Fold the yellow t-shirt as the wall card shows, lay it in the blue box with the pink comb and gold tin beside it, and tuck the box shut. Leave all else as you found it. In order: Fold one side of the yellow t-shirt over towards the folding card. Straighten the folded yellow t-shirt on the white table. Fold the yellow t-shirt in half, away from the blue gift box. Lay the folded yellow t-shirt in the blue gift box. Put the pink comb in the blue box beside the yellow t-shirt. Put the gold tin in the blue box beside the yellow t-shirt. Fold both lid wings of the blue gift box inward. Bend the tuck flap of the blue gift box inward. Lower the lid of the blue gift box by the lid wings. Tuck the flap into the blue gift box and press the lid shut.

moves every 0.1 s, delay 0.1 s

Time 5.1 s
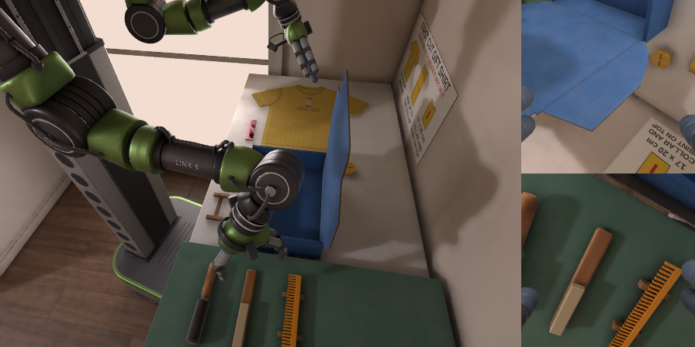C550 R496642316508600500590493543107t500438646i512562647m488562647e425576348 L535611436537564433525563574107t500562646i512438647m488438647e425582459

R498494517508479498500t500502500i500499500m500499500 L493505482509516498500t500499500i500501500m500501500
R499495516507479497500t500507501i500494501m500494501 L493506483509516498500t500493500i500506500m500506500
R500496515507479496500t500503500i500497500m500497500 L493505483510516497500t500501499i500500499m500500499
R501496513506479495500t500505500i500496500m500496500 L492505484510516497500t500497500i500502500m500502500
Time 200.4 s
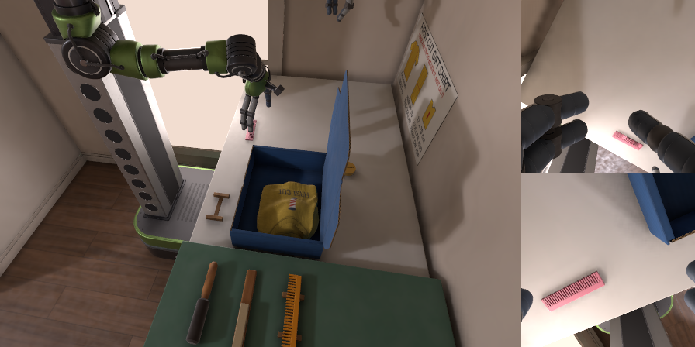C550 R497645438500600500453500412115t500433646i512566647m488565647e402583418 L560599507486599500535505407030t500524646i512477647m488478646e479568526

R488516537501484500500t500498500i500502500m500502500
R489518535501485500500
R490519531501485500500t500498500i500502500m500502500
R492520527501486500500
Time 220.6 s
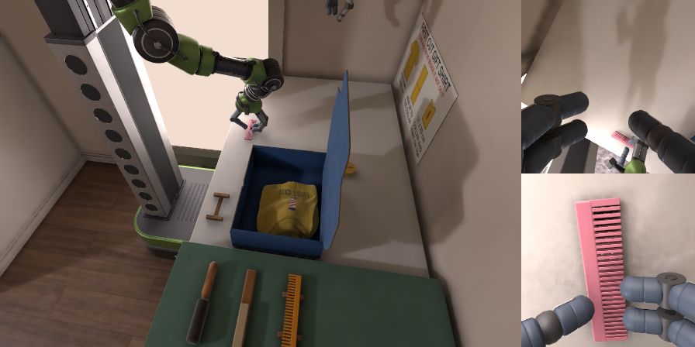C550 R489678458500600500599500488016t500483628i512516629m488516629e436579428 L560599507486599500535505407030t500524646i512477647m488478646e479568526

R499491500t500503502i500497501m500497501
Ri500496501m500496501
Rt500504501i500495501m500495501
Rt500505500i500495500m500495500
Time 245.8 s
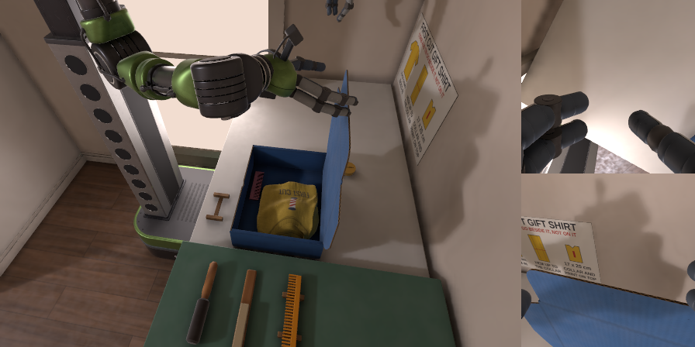C550 R533579373592534521523500403116t500433646i512566647m488566647e425581402 L561599505486599500534505406030t500524646i512477647m488478646e481568524

B504494448
B505492438
B505491433
B505491434
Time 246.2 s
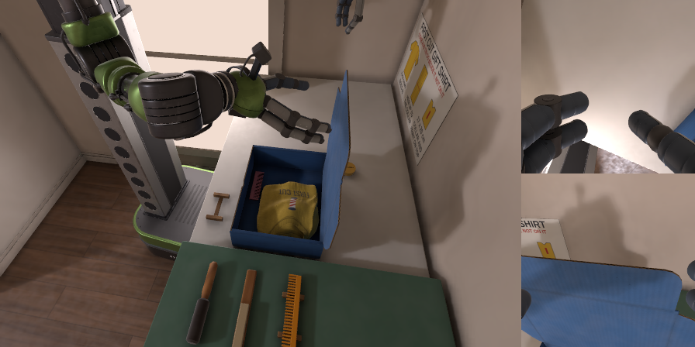C550 R517579351594534507507500400116t500433646i512566647m488566647e413581396 L565599476486599502519505402030t500524646i512477647m488478646e489568506

B504493441
B504495453
B502496469
B501498487
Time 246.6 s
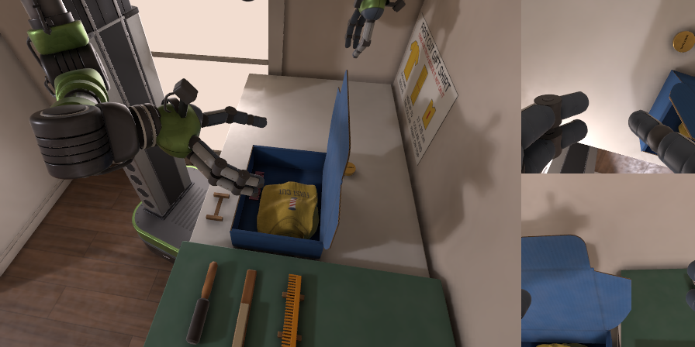C550 R496579329594534492491500400116t500433646i512566647m488566647e403581392 L563599445487599505503505400030t500524646i512477647m488478646e493569490

hold
hold
hold
hold
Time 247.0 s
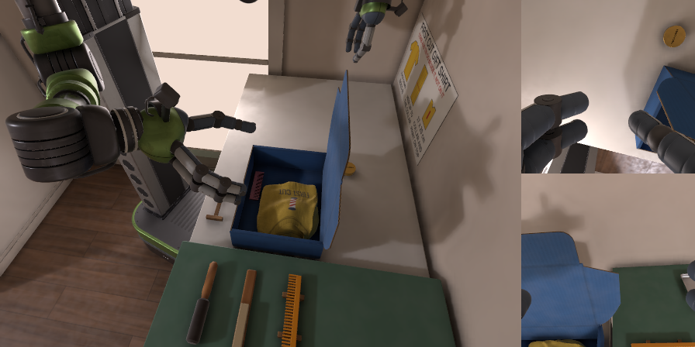C550 R494579329594534491490500400116t500433646i512566647m488566647e403581392 L563599444487599505502505400030t500524646i512477647m488478646e493568489

hold
hold
hold
hold
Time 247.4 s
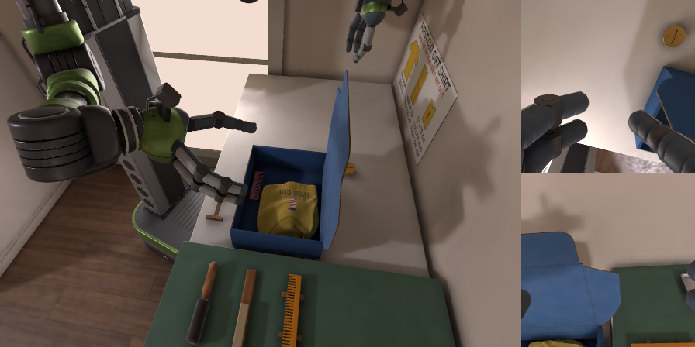C550 R494579329594534491490500400116t500433646i512566647m488566647e403581392 L563599444487599505502505400030t500524646i512477647m488478646e493568489

hold
R499500501 L499501501
R499504501e501505499 L499504501e501504499
R499510501e501511499 L499510501e501510499
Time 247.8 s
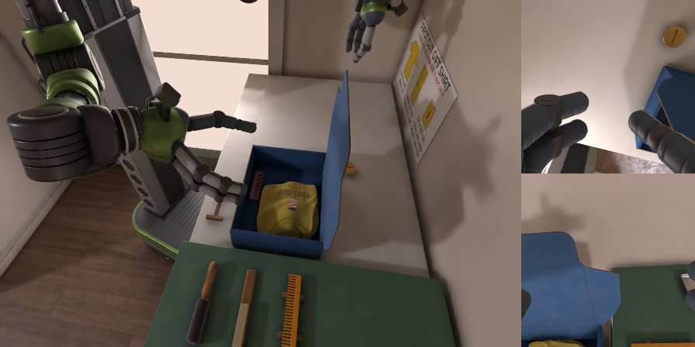C550 R494579329594534491490500400116t500433646i512566647m488566647e403581392 L563599444487599505502505400030t500524646i512477647m488478646e493569489

R499517501e501518499 L499517501e502518499
R499523501e501523499 L499523501e501522499
R500529501e500526500 L500529501e500525500
R499532501e500526500 L500531501e500526500
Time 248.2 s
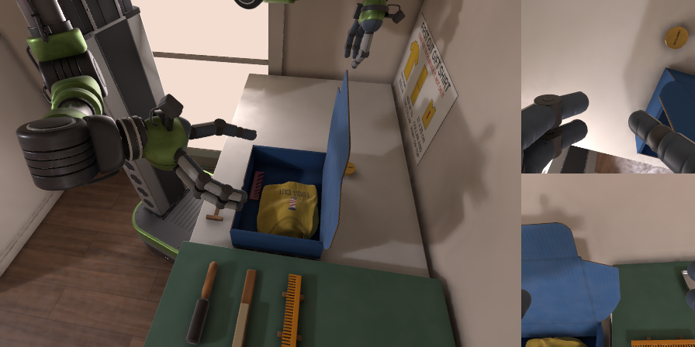C550 R494584329594534491490500400116t500433646i512566647m488566647e403586392 L563604444487599505502505400030t500524646i512477647m488478646e493573489

R499530501e500526500 L499530501e500526500
R499527501e501526499 L499527501e501526499
R499526501e501526499 L499526501e501526499
R499525501e501526498 L499524500e502526499
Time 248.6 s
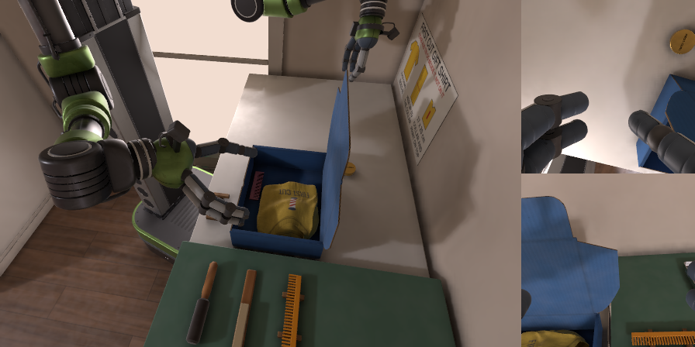C550 R494595329594534491490500400116t500433646i512566647m488566647e402595392 L563615444487599505502505400030t500524646i512477647m488478646e493583490

R499525501e501526499 L499525500e501526499
R499526501e501526499 L499526500e501526499
R499525501e501526499 L499525501e501526499
R499525501e501526499 L499526501e501526500
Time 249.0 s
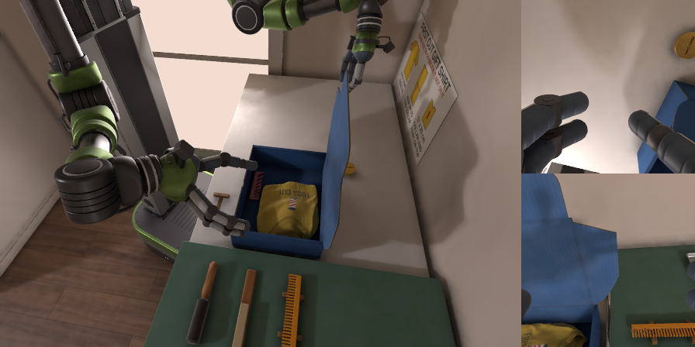C550 R494605329594534491490500400116t500433646i512566647m488566647e402606392 L563625444487599505502505400030t500524646i512477647m488478646e493594489

R499525501e501526499 L499525501e501526500
R499525501e501526499 L499526501e501526500
R500525500e501526498 L499525501e501526499
R500525500e501526498 L499525501e501526499
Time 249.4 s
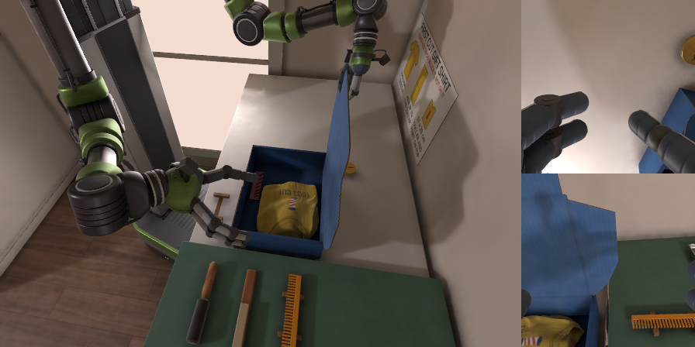C550 R494614329594534491490500400116t500433646i512566647m488566647e402615392 L563634444487599505502505400030t500524646i512477647m488478646e493603490

R500525501e501526499 L500525501e502526499
R499526501e501527499 L500526501e501526499
R499526501e501527499 L500526501e501526499
R499524501e501527499 L499524501e502526499
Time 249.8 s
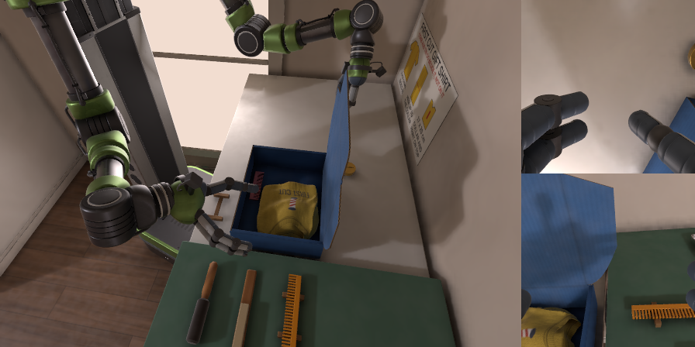C550 R494623329594534491490500400116t500433646i512566647m488566647e402624392 L563642444487599505502505400030t500524646i512477647m488478646e493612489

R499519501e501525498 L499519501e502524499
R499512501e501518498 L499512500e502517499
hold
hold
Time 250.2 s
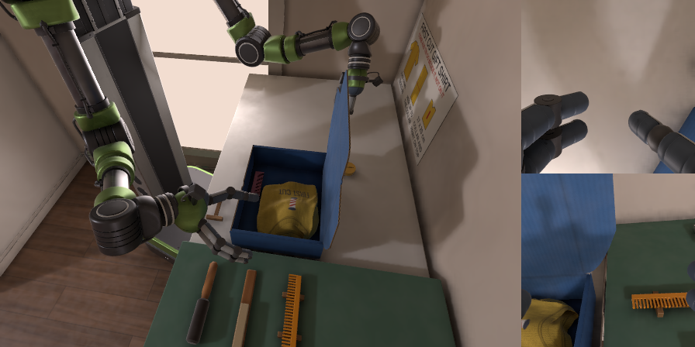C550 R494629329594534491490500400116t500433646i512566647m488566647e403631392 L563649444487599505502505400030t500524646i512477647m488478646e494618489

L499500501
hold
hold
L502504498t500501500i500498500m500498500
L505508494499499500500t500503500i500497500m500496500
